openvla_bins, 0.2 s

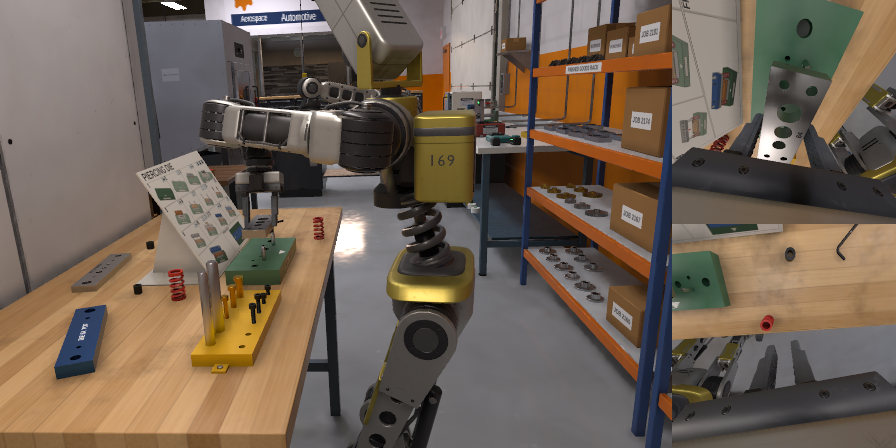R -66 -184 1507, 5 97 26, -9 -25 96, 20. L -185 -5 1263, 3 100 0, 100 -3 -8, 56. Base. Camera 1283, -4 -97 -25

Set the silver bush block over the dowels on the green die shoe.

128 128 128 128 128 128 47 130 137 134 128 127 128 106 128 128 128
